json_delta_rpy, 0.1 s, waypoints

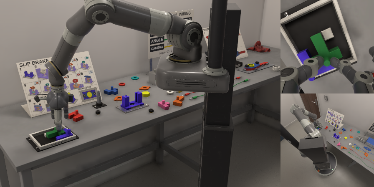R 621 70 860, 7 -1 -100, 32 -95 4, 10, tips 0 -19 176, 30 95 176, 0 15 178, -30 95 176. Base. Camera 34 1389 1582, 14 -92 -38, -99 -15 -1

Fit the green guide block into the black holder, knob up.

{"arm": {"position": {"x": -0.1, "y": 0.4, "z": -7.6}, "rotation": {"roll": 0.0, "pitch": -0.1, "yaw": 0.0}, "grip": 0.00, "thumb": {"thumb_x": 0.0, "thumb_y": 5.3, "thumb_z": -1.8}, "index": {"index_x": 0.0, "index_y": 0.1, "index_z": -0.1}, "middle": {"middle_x": 0.0, "middle_y": -7.8, "middle_z": -2.6}, "ring": {"ring_x": 0.0, "ring_y": 0.1, "ring_z": -0.1}}}
